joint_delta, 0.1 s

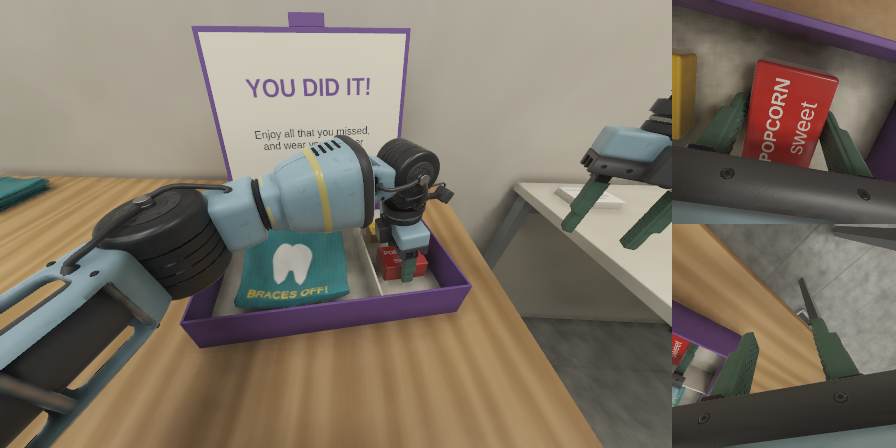R joints 156 57 -97 97 -67 107 73, 495 -337 176, -7 4 -100, -51 -86 0, 51. L joints 127 -5 -84 63 -90 88 -10, 565 -109 24, 3 -14 -99, -98 -20 0, 65. Torso joints 254. Base. Head 3 38. Camera 245 4 367, 79 4 -62, 5 -100 0

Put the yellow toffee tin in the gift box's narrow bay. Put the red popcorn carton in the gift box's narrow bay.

L500500500500500500500513 B500500500
